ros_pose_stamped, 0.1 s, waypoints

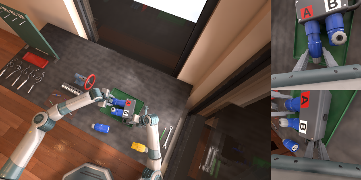R 692 -239 36, -4 57 -82, 5 -82 -57, 15. L 810 -63 42, 24 -22 -94, -97 -6 -24, 51. Camera 472 -341 1199, 38 10 -92, 28 -96 1
right_pose: {position: {x: 0.6920, y: -0.2389, z: 0.0361}, orientation: {x: -0.953, y: -0.029, z: 0.013, w: 0.301}}
right_gripper: {position: 0.0147}
left_pose: {position: {x: 0.8102, y: -0.0629, z: 0.0419}, orientation: {x: -0.708, y: 0.687, z: -0.166, w: 0.007}}
left_gripper: {position: 0.0509}

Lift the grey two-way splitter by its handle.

right_pose: {position: {x: 0.6896, y: -0.2339, z: 0.0357}, orientation: {x: -0.947, y: -0.101, z: 0.032, w: 0.303}}
right_gripper: {position: 0.0000}
left_pose: {position: {x: 0.8107, y: -0.0736, z: 0.0426}, orientation: {x: -0.711, y: 0.684, z: -0.162, w: 0.010}}
left_gripper: {position: 0.0409}
